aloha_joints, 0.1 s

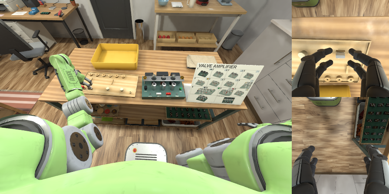R joints 71 -11 71 57 108 161 35, 217 -594 869, 0 0 -100, 100 3 0, 126, tips 18 -74 147, 18 74 147, -18 74 147, -18 -74 147. L joints 34 24 46 38 136 130 7, 552 497 858, 9 0 -100, 4 100 0, 40, tips 18 28 147, 18 -28 146, -18 -28 147, -18 28 147. Torso joints 643. Base. Camera 100 3 1474, 52 2 -86, 4 -100 0
[0.589, 0.414, 0.803, 0.663, 2.369, 2.272, 0.130, 0.32, 0.018, 0.028, 0.147, 0.018, -0.028, 0.146, -0.018, -0.028, 0.147, -0.018, 0.028, 0.147, 1.241, -0.197, 1.248, 1.000, 1.891, 2.813, 0.619, 1.00, 0.018, -0.074, 0.147, 0.018, 0.074, 0.147, -0.018, 0.074, 0.147, -0.018, -0.074, 0.147, 0.643, 0.000, 0.000, 0.000]

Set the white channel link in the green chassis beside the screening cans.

[0.588, 0.420, 0.765, 0.671, 2.394, 2.233, 0.154, 0.32, 0.018, 0.028, 0.147, 0.018, -0.028, 0.147, -0.018, -0.028, 0.147, -0.018, 0.028, 0.147, 1.240, -0.197, 1.248, 1.000, 1.891, 2.813, 0.619, 1.00, 0.018, -0.074, 0.147, 0.018, 0.074, 0.147, -0.018, 0.074, 0.147, -0.018, -0.074, 0.147, 0.643, 0.000, 0.000, 0.000]
